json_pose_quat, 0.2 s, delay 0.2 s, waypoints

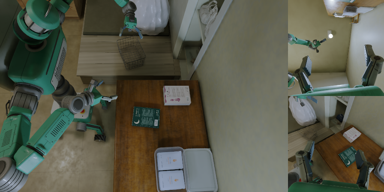R 410 -168 861, 56 64 -52, 73 -68 -4, 97. L 491 239 795, 14 -98 -10, 95 16 -25, 116. Base. Camera 567 -620 1787, 2 42 -91, 100 6 5
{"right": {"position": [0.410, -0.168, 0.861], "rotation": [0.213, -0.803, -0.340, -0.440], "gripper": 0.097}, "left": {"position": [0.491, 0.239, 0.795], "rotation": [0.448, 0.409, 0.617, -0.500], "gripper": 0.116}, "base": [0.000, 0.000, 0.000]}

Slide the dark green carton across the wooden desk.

{"right": {"position": [0.478, -0.173, 0.783], "rotation": [0.149, -0.851, -0.236, -0.445], "gripper": 0.075}, "left": {"position": [0.461, 0.181, 0.755], "rotation": [0.523, 0.489, 0.573, -0.398], "gripper": 0.060}, "base": [0.000, 0.001, 0.000]}
